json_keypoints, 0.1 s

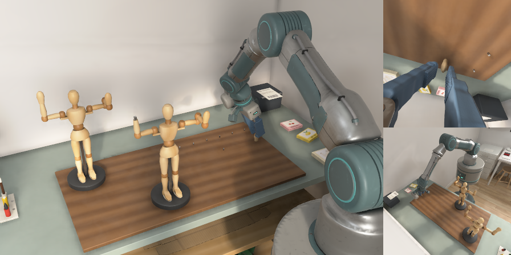R 727 -67 54, 10 -40 -91, 97 24 0, 22. Camera -488 466 844, 83 -20 -51, -23 -97 0
{"arm": {"points": [714.7, -18.5, 162.7, 707.1, -72.0, 53.6, 747.4, -62.0, 53.8]}}

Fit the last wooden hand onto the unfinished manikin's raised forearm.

{"arm": {"points": [716.8, -27.1, 146.3, 708.6, -80.6, 37.1, 749.1, -70.8, 37.3]}}
